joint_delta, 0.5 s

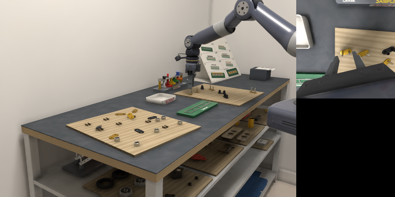R joints -6 65 47 0 67 -32, 677 63 57, 1 0 -100, 61 -79 0, 44. Torso joints 501. Base. Camera -447 1120 381, 79 -55 -25, -57 -82 1

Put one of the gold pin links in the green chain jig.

R502521504500475494500 B500500500
